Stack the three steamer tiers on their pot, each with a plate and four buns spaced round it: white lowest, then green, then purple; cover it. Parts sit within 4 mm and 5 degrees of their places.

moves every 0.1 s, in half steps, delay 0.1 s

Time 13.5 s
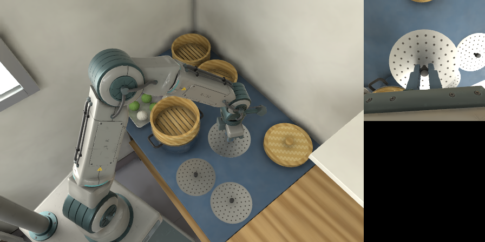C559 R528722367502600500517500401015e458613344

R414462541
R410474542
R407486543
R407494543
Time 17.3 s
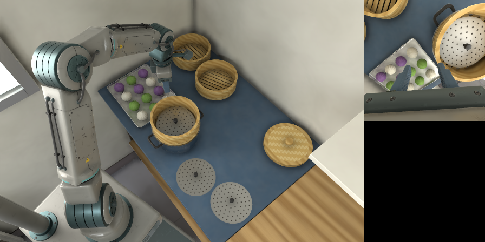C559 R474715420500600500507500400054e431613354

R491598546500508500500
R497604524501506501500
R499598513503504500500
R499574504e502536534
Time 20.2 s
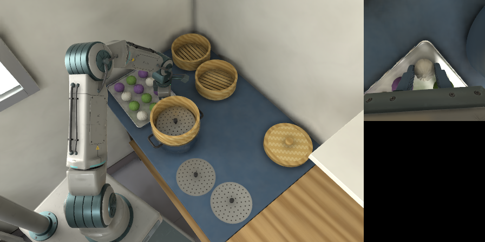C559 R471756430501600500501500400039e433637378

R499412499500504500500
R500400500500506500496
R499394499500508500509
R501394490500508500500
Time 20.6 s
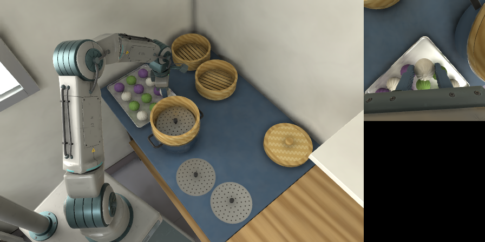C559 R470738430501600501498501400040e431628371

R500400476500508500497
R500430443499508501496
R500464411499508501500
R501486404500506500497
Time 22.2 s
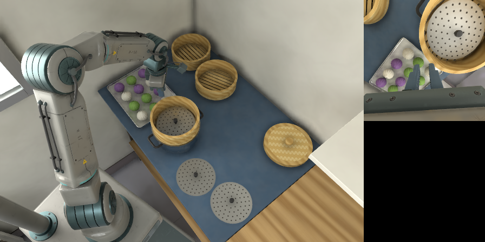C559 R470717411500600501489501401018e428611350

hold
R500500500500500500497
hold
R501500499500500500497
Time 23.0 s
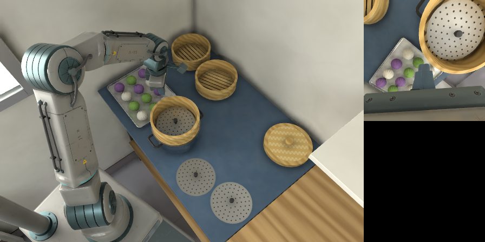C559 R470717411500600501489501401000e428611350

R498508517500500497500
R498522528500502492500
R498544538498502487500
R498566541497502486540
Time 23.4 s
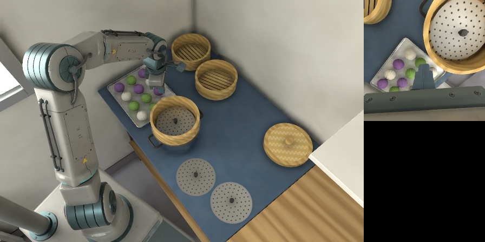C559 R470719415503600501488501401000e427613353

R499578543499502486540
R498578538499502486540
R497570533499502486515
R500558527499502486500
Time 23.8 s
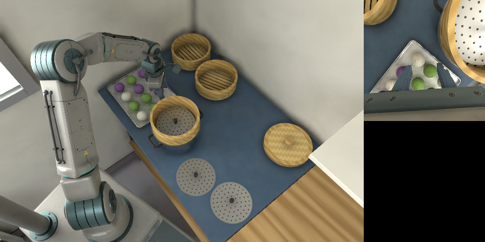C559 R469734423513599499487500401049e423623366

R501542520499500489500
R501524511500500494500
R500510506
hold
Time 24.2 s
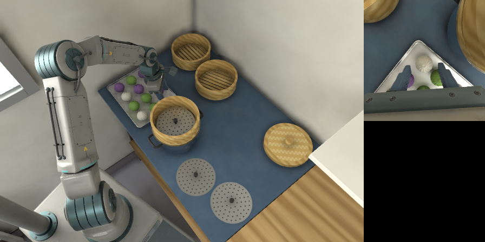C559 R469744428521598497486500401054e419632373

hold
R500512497
R500526497
R500542500
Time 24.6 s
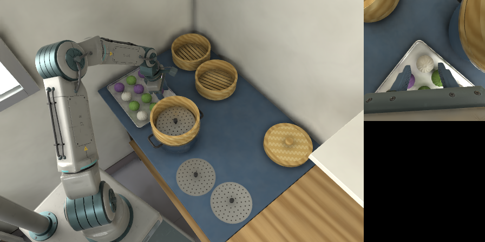C559 R469745428521598498486501401054e419632374

R500548500
R501542499
R501528499500500500492
R500514500
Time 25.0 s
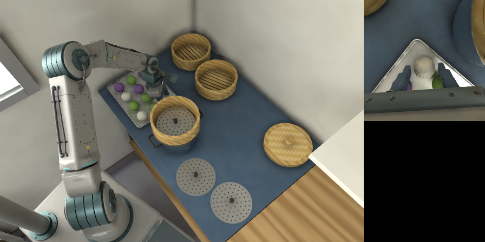C559 R469755428521598498486501401054e420637378

R499506501
hold
hold
R500500500500500500496
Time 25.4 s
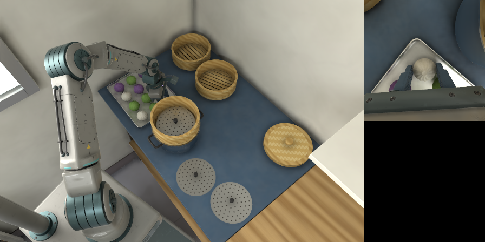C559 R469757428521598497486500401046e420638379

hold
R500500500500500500494
hold
hold
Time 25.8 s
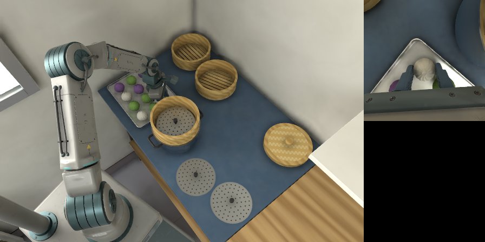C559 R469757428521598497486500401042e420639379

hold
hold
R501484499
R500464500
R500438500
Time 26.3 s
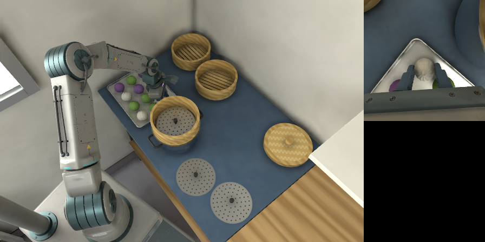C559 R469756428521598497486500401039e420638378

R500418500
R500404500
R499398499
R501396496
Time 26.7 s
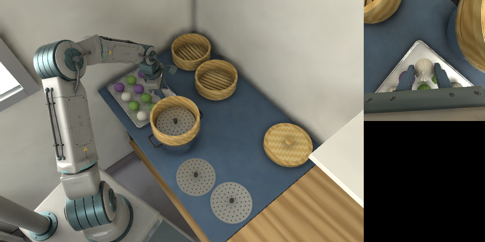C559 R469739428521598498486501401039e418629371

R508402485
R524426459
R539454433
R549478417
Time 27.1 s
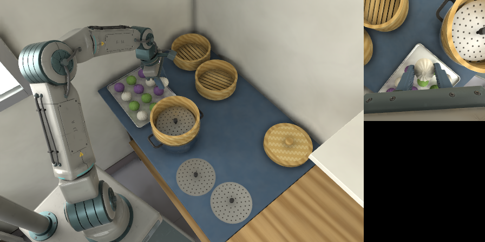C559 R471719424521598498486501401039e419619360

R552492410
R552500407e519472458
R552500410
R549500417
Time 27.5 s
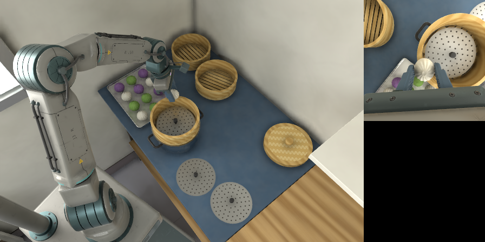C559 R482717405521598498486501401039e424611350

R545500424
R534500442
R522498461
R509500481
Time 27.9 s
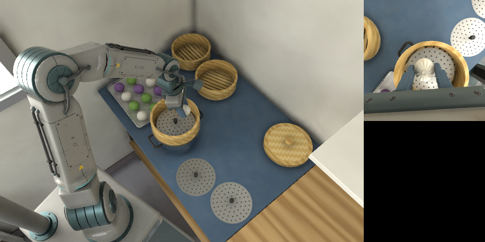C559 R492717389521598498486501401039e428607342

R503500494
hold
hold
R501518501
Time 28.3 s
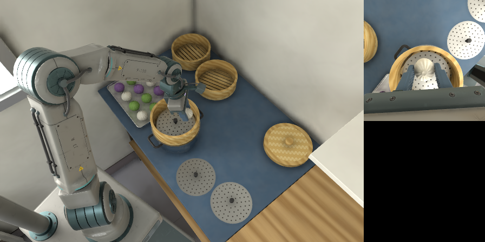C559 R493717387521598498486500401039e429606341

R503540500
R503560500
R501568499
R500558500
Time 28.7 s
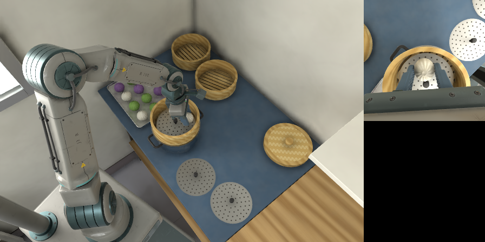C559 R493726387521598497486500401039e430609347

R500538500
R500520500
R500508500501500499514
hold
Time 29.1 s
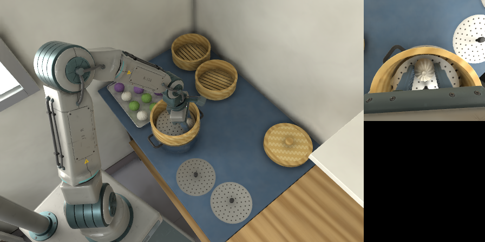C559 R493734387521598497486500401039e433613353

hold
R500500500
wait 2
R499480499
R497456500499502501500
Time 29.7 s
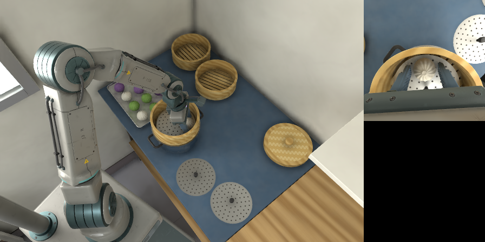C559 R493734387522598498486501401053e432613353

R492428503
R486410509
R470406516500500503500
R454412523500500506500
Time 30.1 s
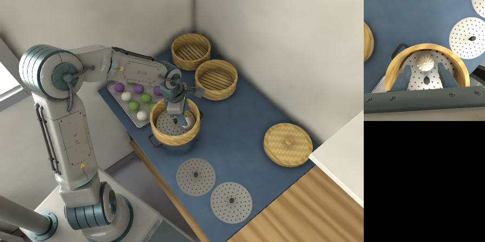C559 R492720388521598497485500401053e429607344

R435434533502500507500
R418460542502500507500
R409486547500500508500
R406506550500500508500
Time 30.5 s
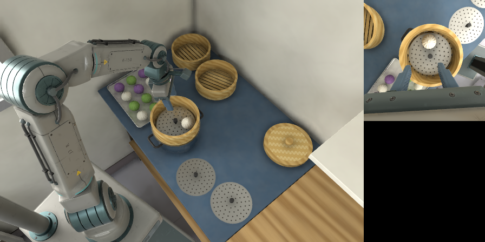C559 R478705394517599499485501401053e425603333

R409526547500500508500
R414544544500500508500
R427564539502498507500
R439580531503500508500e473530556
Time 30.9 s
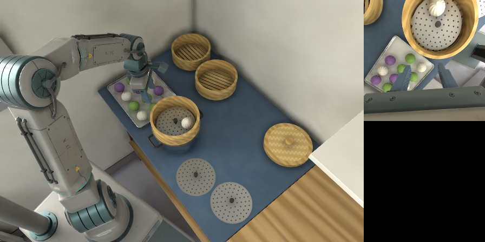C559 R459710404511599498485500401053e419605338

R454592523502500510500
R464596519502500510500
R475596512502500507500
R483586506502500507500
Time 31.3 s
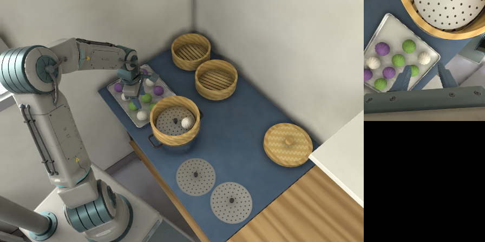C559 R448729410504600499485500401053e415613352

R492566503
R499544501502500504500
R500520500
hold
